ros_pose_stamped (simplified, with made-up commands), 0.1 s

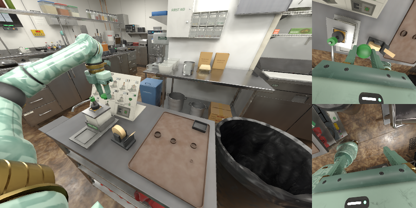R 355 -446 297, 0 0 -100, 0 -100 0, 110. L 414 498 244, 1 -1 -100, 12 -99 1, 40. Base. Head 31 34. Camera 160 46 497, 71 43 -56, 52 -85 0
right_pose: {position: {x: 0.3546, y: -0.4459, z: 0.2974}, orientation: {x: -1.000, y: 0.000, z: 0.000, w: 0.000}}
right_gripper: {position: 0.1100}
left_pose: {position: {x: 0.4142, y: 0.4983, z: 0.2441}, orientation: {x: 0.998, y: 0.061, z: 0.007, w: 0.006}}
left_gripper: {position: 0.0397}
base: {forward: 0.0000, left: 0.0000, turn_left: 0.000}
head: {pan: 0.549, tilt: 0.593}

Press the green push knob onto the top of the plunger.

left_pose: {position: {x: 0.4051, y: 0.5495, z: 0.2529}, orientation: {x: 0.998, y: 0.063, z: 0.006, w: 0.001}}
left_gripper: {position: 0.0299}
base: {forward: -0.0001, left: 0.0000, turn_left: 0.000}
head: {pan: 0.547, tilt: 0.593}
